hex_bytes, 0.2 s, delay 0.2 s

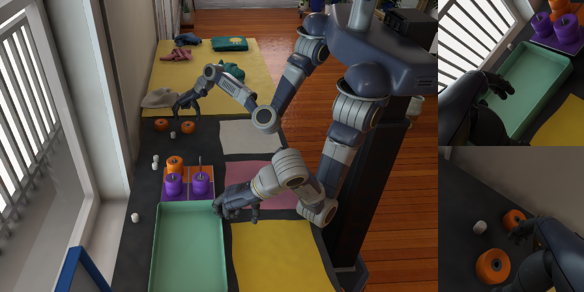R -134 784 1255, 0 100 0, -100 0 10, 75, tips 15 1 125, 24 92 125, 6 92 125, -10 40 66, -22 39 60. L 50 695 623, 0 100 0, 96 0 -29, 75, tips 14 -2 124, 24 -91 126, 6 -92 125, -10 -40 66, -21 -39 60. Base. Camera 848, 0 60 80, 100 0 0

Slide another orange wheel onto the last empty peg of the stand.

8067FF87F8008008003578008008008008008008008008008008008008008008008008008008008008003A8800800800800800800800800800800800800800800800800800800
